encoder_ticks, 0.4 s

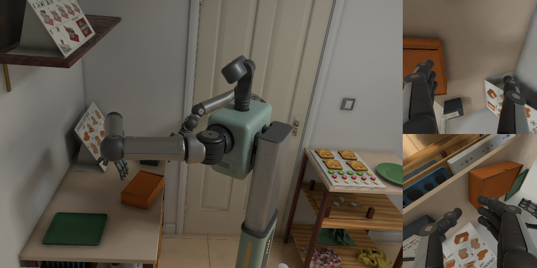R joints 83 63 -106 120 -34 -3 39, 490 -135 985, 24 59 -77, -26 81 53, 30, tips 0 -25 145, 23 23 146, 0 23 146, -23 23 146. L joints 89 41 -93 96 -72 -9 -23, 614 182 1027, 27 -13 -96, 94 25 23, 126, tips 0 76 145, 23 -74 147, 0 -74 147, -23 -74 147. Torso joints 833. Base. Camera -411 1291 1972, 40 -80 -44, -87 -48 8
2992,2765,845,3410,1663,2017,2487,30,0,-25,145,23,23,146,0,23,146,-23,23,146,3063,2519,992,3145,1234,1941,1787,126,0,76,145,23,-74,147,0,-74,147,-23,-74,147,833,0,0,2048

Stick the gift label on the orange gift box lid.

2825,2909,833,3370,2007,2010,2643,30,0,-25,145,23,23,146,0,24,147,-23,22,146,3130,2448,890,3111,1162,2002,1835,126,0,76,145,23,-74,147,0,-74,147,-23,-74,147,833,0,0,2048
